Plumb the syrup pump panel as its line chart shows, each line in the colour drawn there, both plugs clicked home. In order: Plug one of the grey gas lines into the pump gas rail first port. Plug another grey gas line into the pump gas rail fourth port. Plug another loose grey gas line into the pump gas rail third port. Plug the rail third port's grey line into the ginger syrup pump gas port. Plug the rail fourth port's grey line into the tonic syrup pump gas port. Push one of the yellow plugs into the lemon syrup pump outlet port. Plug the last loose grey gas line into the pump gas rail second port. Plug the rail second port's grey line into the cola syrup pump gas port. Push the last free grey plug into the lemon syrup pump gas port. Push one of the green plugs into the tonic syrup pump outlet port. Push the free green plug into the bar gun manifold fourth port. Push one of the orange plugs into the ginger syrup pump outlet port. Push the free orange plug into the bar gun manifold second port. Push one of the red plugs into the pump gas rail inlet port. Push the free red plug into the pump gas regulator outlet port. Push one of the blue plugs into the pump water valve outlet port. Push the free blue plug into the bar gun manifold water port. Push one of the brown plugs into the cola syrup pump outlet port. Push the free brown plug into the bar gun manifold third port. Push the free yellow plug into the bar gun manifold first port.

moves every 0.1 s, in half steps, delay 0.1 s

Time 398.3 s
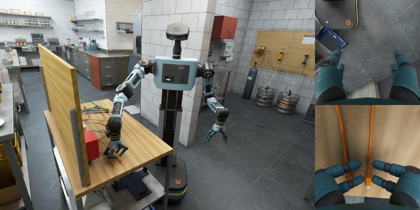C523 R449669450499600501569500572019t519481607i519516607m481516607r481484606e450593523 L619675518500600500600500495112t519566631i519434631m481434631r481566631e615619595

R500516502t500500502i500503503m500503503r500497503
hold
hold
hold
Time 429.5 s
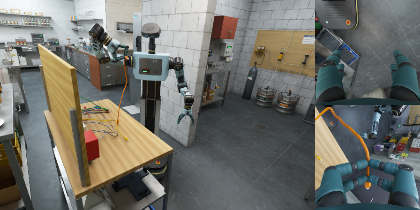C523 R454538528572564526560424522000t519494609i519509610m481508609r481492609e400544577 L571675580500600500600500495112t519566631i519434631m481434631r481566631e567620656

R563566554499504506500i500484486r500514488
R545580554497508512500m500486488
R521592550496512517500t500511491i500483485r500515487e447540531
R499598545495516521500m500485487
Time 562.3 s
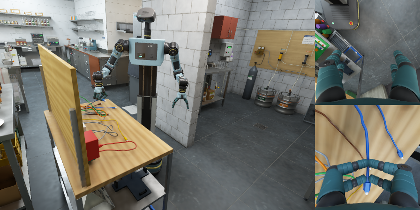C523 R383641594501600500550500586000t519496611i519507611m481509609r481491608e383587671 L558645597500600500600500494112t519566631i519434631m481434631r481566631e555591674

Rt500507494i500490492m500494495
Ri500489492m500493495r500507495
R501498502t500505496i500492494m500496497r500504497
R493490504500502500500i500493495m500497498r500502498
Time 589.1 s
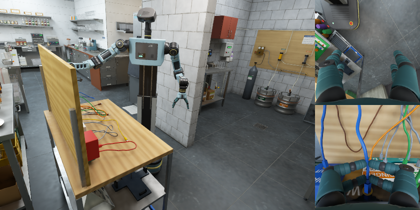C523 R336621569500600501564500423001t519492609i519509609m481509608r481492608e363568639 L558646598500600500600500494112t519566631i519434631m481434631r481566631e555591674

R503502503
hold
R503502503
hold
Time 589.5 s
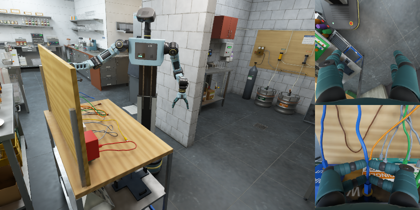C523 R337621569500600501564500423001t519492609i519509609m481509608r481492608e363568640 L558645597500600500600500494112t519566631i519434631m481434631r481566631e555591674

hold
R501500502
hold
Rt500513488i500481482m500482483r500518483
R500500502t500502495i500493492m500494493r500506493
Rt500487501i500511501m500511501r500489501
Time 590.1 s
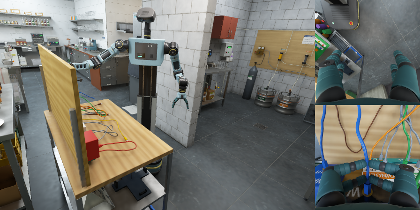C523 R337621569501600501564500423001t519492609i519509609m481509608r481491608e363568640 L558645597500600500600500494112t519566631i519434631m481434631r481566631e555591674

Rt500483502i500518503m500517503r500482503
Rt500482503i500520503m500519504r500480504
R501496502t500491501i500511502m500511502r500488502
R503494503t500498500m500504500r500496500
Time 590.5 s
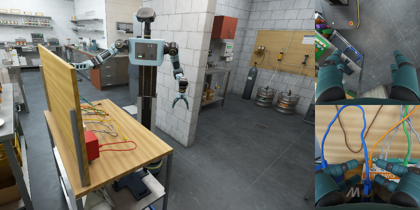C523 R337621569501600501564500423035t519474611i519525611m481525611r481475611e363568640 L558645597500600500600500494112t519566631i519434631m481434631r481566631e555591674

R503492503
R507482506
R514468512
R538456530500498500500
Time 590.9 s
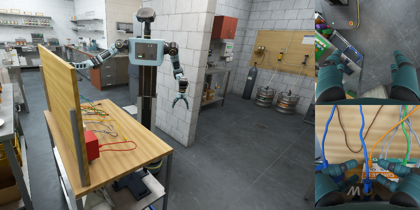C523 R337620569501600501564500423037t519474611i519527611m481526611r481474610e363568640 L558645597500600500600500494112t519566631i519434631m481434631r481566631e555591674

R571454556500494500500
R596464571500478500500e482492590
R603480568500454500500e482484584
R593496551500430498500
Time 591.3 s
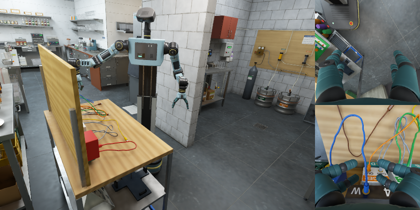C523 R345614576500600500567500425037t519474611i519527611m481526611r481474610e361568650 L558645597500600500600500494112t519566631i519434631m481434631r481566631e555591674

R575510530503414497500
R560516515503408497500
R551520508501406496500
R548520507501406496500
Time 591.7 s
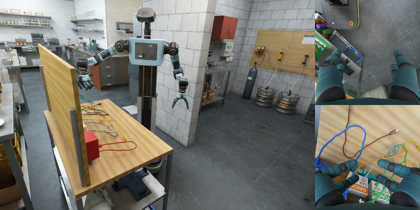C523 R360615582499600501594501467037t519474611i519527611m481526610r481474610e358565658 L558645597500600500600500494112t519566631i519434631m481434631r481566631e555591674

R548520507500406498500
R548518507500408498500
R548518507499408498500
R548518507499408498500
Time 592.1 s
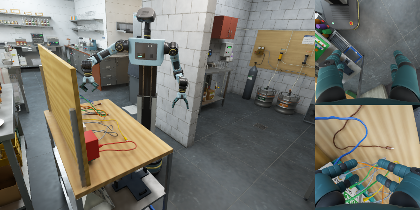C523 R368618583500600501598500520037t519474611i519527611m481526610r481474610e357562658 L558645597500600500600500494112t519566631i519434631m481434631r481566631e555591674

R548520507499408498500
R546520507500408500500
R546518507500408500500e500500492
R546518505499406498500
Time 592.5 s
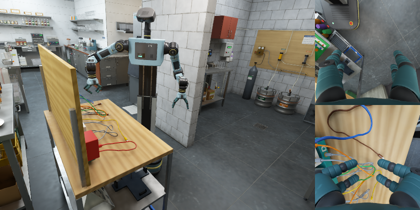C523 R375621584500600501574499567037t519474611i519527611m481526610r481474610e356560658 L558645597500600500600500494112t519566631i519434631m481434631r481566631e555591674

R548518505499406498500
R548524505499406498500
R550536508500408500500
R548564507500420500500
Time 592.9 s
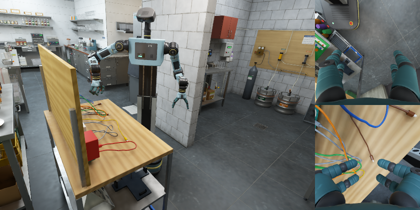C523 R383625585500600501529499596037t519474611i519527611m481526610r481474610e356560656 L558645597500600500600500494112t519566631i519434631m481434631r481566631e555591674

R544600506500440498500
R535620506499462498500
R527618507
R519596507e535548500
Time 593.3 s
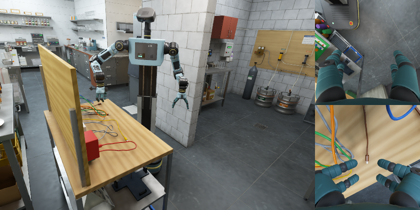C523 R389641585501600502495498600037t519474611i519527611m481526610r481474610e360567653 L558645597500600500600500494112t519566631i519434631m481434631r481566631e555591674

R513574505
R507548504
R503526503
hold
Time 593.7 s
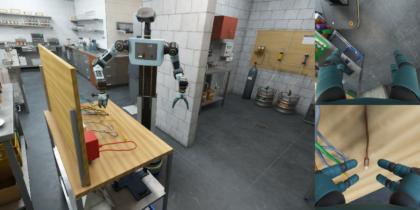C523 R392653586501600501493499600037t519474611i519527611m481526610r481474610e365574653 L558645597500600500600500494112t519566631i519434631m481434631r481566631e555591674

hold
hold
hold
R496516501500502502500t500504499i500497498m500496499r500504499
R489534502499504504500
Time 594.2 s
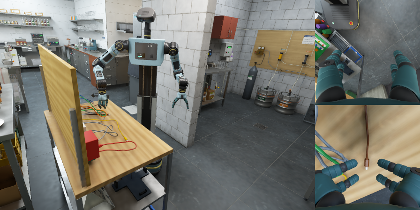C523 R392654586501600501494499600037t519474611i519527611m481526610r481474610e365574653 L558645597500600500600500494112t519566631i519434631m481434631r481566631e555591674

R484554500499506504500t500503499
R482566500499508504500t500505499i500496499m500495499r500505499
R484566500i500495500
R489560502t500501500i500497500m500499500r500501500
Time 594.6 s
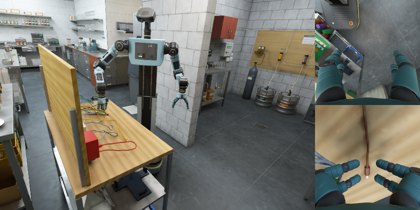C523 R389663585499600501497499600027t518479609i519523609m481521609r481479609e368577652 L558645597500600500600500494112t519566631i519434631m481434631r481566631e555591674

R495548503498502501500t500503499i500496498m500495498r500505498
R500536502t500501500i500499500m500499500r500501500
R501524502t500503498i500496498m500496498r500504498
R502516500t500500501i500499501m500500501r500500501
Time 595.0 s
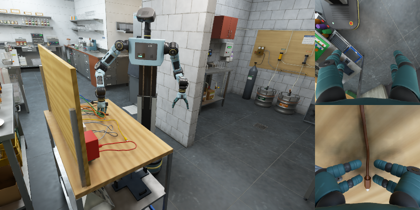C523 R388671586498600500499500600021t518482609i519519608m481518609r481482608e371580651 L558645597500600500600500494112t519566631i519434631m481434631r481566631e555591674

Rt500499501r500499501
Rt500499501
Rm500501500
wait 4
R500500502
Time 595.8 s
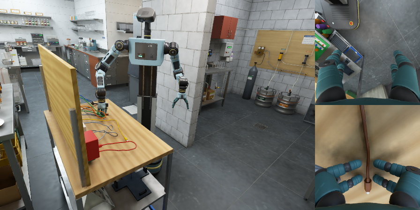C523 R388673585498600500499500600021t518482609i519518609m481518609r481481609e372581651 L558645597500600500600500494112t519566631i519434631m481434631r481566631e555591674

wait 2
Rt500505500i500495500m500495500r500505500
hold
Rt500505500i500495500m500495500r500505500
Rt500505500i500495500m500495500r500505500
Rt500505500i500495500m500495500r500505500
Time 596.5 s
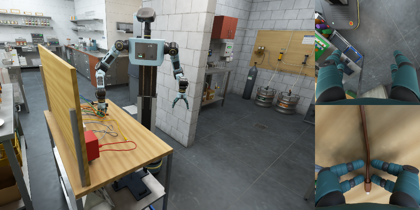C523 R388673585498600500499500600010t518487609i519514609m481514609r481486609e372581651 L558645597500600500600500494112t519566631i519434631m481434631r481566631e555591674

Rt500505500i500495500m500495500r500505500
R500500500t500505500i500495500m500495500r500505500
Rt500505500i500495500m500501500r500499500
Rt500506499i500494499
R500502502t500504496i500494495m500494496r500506496
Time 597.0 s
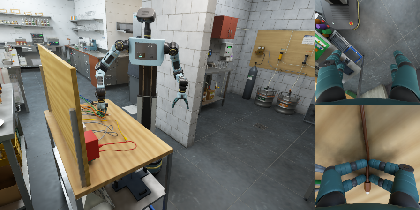C523 R388673585498600500499500600000t519493611i519509611m481511610r481489610e372581650 L558645597500600500600500494112t519566631i519434631m481434631r481566631e555591674

Rt500509491i500486487m500484489r500515489
Rt500514485i500479478m500479480r500521480
Rt500515485i500478477m500478479r500522479
Ri500479478
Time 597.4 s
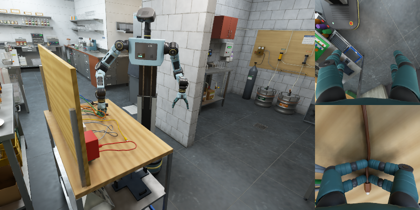C523 R388673585498600500499500600000t519494609i519508609m481508608r481491608e372581650 L558645597500600500600500494112t519566631i519434631m481434631r481566631e555591674

Rm500479479
hold
R500502502
hold
hold
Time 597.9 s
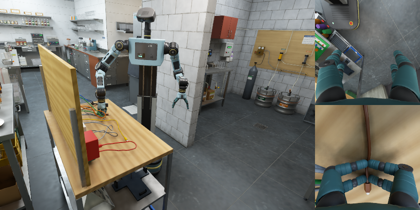C523 R388673585498600500499500600000t519494609i519507609m481508609r481491608e372581650 L558645597500600500600500494112t519566631i519434631m481434631r481566631e555591674

R501502502
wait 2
R508490508
R519480515500502500500
R548472530500506500500
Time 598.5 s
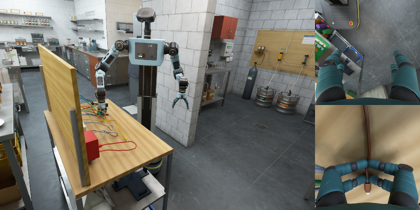C523 R388673585498600500499500600000t519494609i519507609m481508609r481491608e372581651 L558646597500600500600500494112t519566631i519434631m481434631r481566631e555591674

R580470544500512498500e504506534
R608470538500522498500
R621470519500532498500
R627470496500540498500
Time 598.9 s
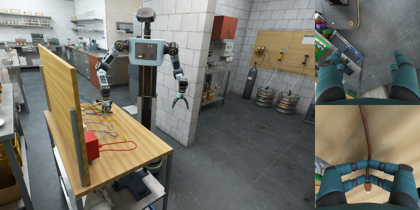C523 R399668591499600500505500600000t519494609i519507609m481508609r481491608e372581655 L558645597500600500600500494112t519566631i519434631m481434631r481566631e555591674

R624470479500544498500
R609472475500540498500
R590476478500534500500
R557484487
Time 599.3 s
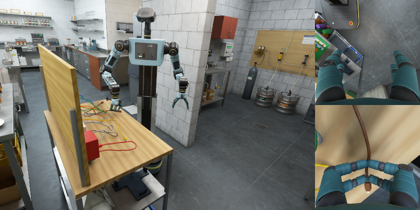C523 R417664590499600500525500597000t519494609i519507608m481508609r481491608e382588653 L558645597500600500600500494112t519566631i519434631m481434631r481566631e555591674

hold
R508496500
hold
hold
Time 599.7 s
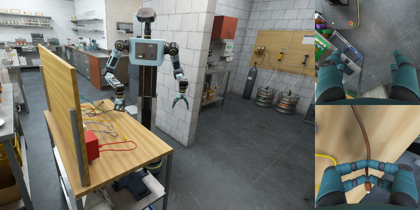C523 R426661587499600500536500593000t519494609i519507608m481508609r481491608e386591651 L558646597500600500600500494112t519566631i519434631m481434631r481566631e555591674

hold
R507496496500512500500e516508502
R515492489500526500500
R528484476500550500500
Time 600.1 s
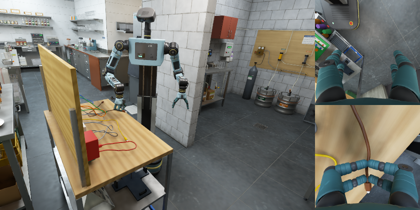C523 R427661587500600500539500592000t519494609i519507608m481508609r481491608e387591651 L558646597500600500600500494112t519566631i519434631m481434631r481566631e555591674

R539478466500568500500
R544476461498576500500
R544478463498572500500
R529484474498550500500
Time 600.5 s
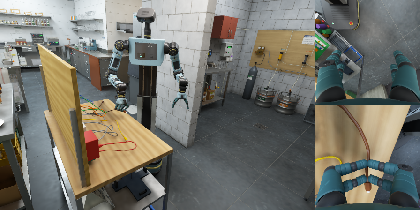C523 R433658581500600500569500572000t519494609i519507608m481508609r481491608e395594648 L558646597500600500600500494112t519566631i519434631m481434631r481566631e555591674

hold
hold
R500498502
hold
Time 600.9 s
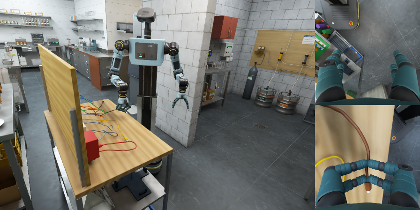C523 R435657579500600500580500560000t519494609i519507608m481508609r481491609e400595647 L558646597500600500600500494112t519566631i519434631m481434631r481566631e555591674

hold
hold
B500501500
Ri500480479 B501502500
B503502500
